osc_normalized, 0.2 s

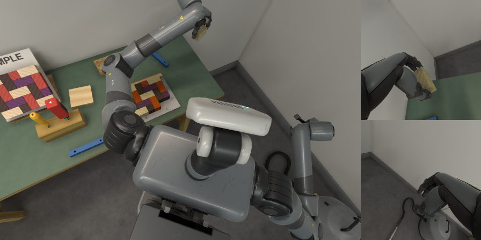R 460 -480 121, 3 -2 -100, 79 -61 3, 33, tips 17 22 123, 26 72 124, 6 71 125, -13 40 67. L 684 141 302, 4 -2 -100, -94 35 -4, 68, tips 17 -5 124, 27 -89 125, 6 -89 124, -14 -43 56. Base. Camera -48 62 905, 41 4 -91, 31 -95 10

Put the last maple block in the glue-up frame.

[0.000, 0.000, 0.000, 0.000, 0.000, 0.000, 0.32, 0.000, 0.000, 0.000, 0.000, 0.000, 0.000, 0.000, 0.000, 0.000, 0.000, 0.000, 0.000, -0.001, 0.002, 0.000, 0.000, 0.000, 0.000, -0.10, 0.000, 0.000, 0.000, 0.000, 0.000, 0.000, 0.000, 0.000, 0.000, 0.000, 0.000, 0.000, 0.013, 0.000, 0.000]
